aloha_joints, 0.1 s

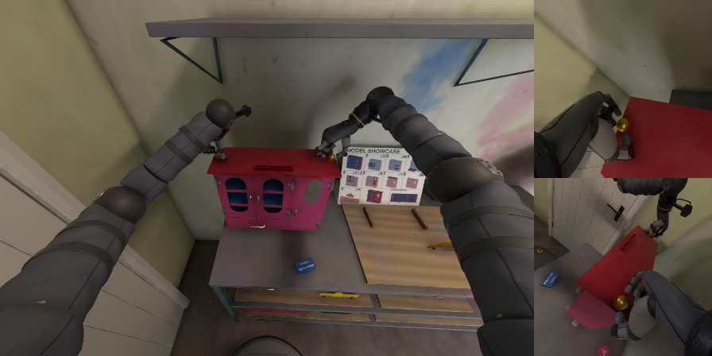R joints 87 25 -70 37 111 -94 -81, 658 -210 1190, -1 1 -100, -9 100 1, 23, tips 16 21 107, 17 74 108, 6 44 74, -10 40 66, -22 39 60. L joints 70 21 -52 81 24 -112 78, 658 198 1188, 0 -1 -100, -68 -74 0, 22, tips 17 -21 106, 16 -73 108, 6 -43 74, -10 -40 66, -21 -39 60. Torso joints 856. Base. Camera 135 3 1573, 73 2 -68, 3 -100 0
[1.219, 0.370, -0.905, 1.414, 0.417, -1.961, 1.364, 0.23, 0.017, -0.021, 0.106, 0.016, -0.073, 0.108, 0.006, -0.043, 0.074, -0.010, -0.040, 0.066, -0.021, -0.039, 0.060, 1.510, 0.442, -1.218, 0.647, 1.929, -1.647, -1.411, 0.24, 0.016, 0.021, 0.107, 0.017, 0.074, 0.108, 0.006, 0.044, 0.074, -0.010, 0.040, 0.066, -0.022, 0.039, 0.060, 0.856, 0.000, 0.000, 0.000]

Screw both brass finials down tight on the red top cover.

[1.225, 0.363, -0.911, 1.398, 0.417, -1.964, 1.356, 0.18, 0.018, -0.026, 0.106, 0.017, -0.068, 0.108, 0.006, -0.043, 0.074, -0.010, -0.040, 0.065, -0.021, -0.039, 0.060, 1.512, 0.436, -1.221, 0.635, 1.924, -1.646, -1.414, 0.19, 0.016, 0.026, 0.107, 0.017, 0.069, 0.108, 0.006, 0.044, 0.074, -0.010, 0.040, 0.066, -0.021, 0.039, 0.060, 0.856, 0.000, 0.000, 0.000]
